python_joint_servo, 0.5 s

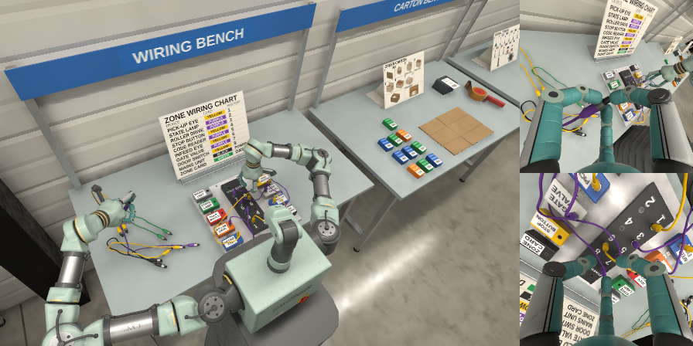R joints 85 41 -73 110 -137 132 94, 465 -195 164, 0 0 -100, -27 96 0, 34, tips 0 -25 146, 21 12 146, -21 12 147. L joints 120 79 -99 111 -75 61 -61, 494 292 351, 53 -66 -54, 0 -63 78, 13, tips 0 14 131, 13 -8 131, -13 -7 131. Torso joints 374. Base. Camera -242 334 1332, 49 -40 -77, -54 -84 9
right.servo_j([1.488, 0.717, -1.271, 1.920, -2.391, 2.298, 1.649])
right.gripper.move(0.034)
right.move_thumb(0.000, -0.025, 0.146)
right.move_index(0.021, 0.012, 0.146)
right.move_middle(-0.021, 0.012, 0.147)
left.servo_j([2.100, 1.375, -1.736, 1.941, -1.302, 1.057, -1.063])
left.gripper.move(0.013)
left.move_thumb(0.000, 0.014, 0.131)
left.move_index(0.013, -0.008, 0.131)
left.move_middle(-0.013, -0.007, 0.131)
torso.move(0.374)
base.move(0.000, 0.000, 0.000)

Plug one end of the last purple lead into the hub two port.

right.servo_j([1.490, 0.715, -1.272, 1.918, -2.391, 2.298, 1.648])
right.move_index(0.022, 0.013, 0.146)
right.move_middle(-0.021, 0.012, 0.146)
left.servo_j([2.089, 1.392, -1.549, 1.753, -0.987, 0.999, -1.236])
left.gripper.move(0.000)
left.move_thumb(0.000, 0.012, 0.130)
left.move_index(-0.002, -0.004, 0.120)
left.move_middle(0.002, -0.005, 0.121)
